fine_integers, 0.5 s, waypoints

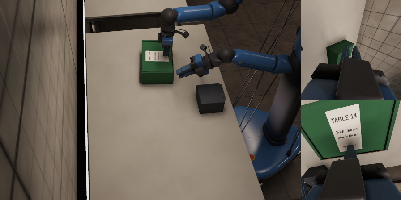R 591 -84 998, 3 -1 -100, -15 -99 0, 0. L 564 114 1045, 86 -13 -50, 50 -7 87, 13. Base. Camera 889 1335 2299, -10 -65 -75, -99 15 0
59115,-8396,99758,31267,-2341,439,0,56383,11436,104515,16742,14454,8287,1331,0,0,0

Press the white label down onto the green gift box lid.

58030,-15311,103758,31265,-2342,426,4154,56383,11436,104515,16746,14458,8284,5400,-50,2,-1
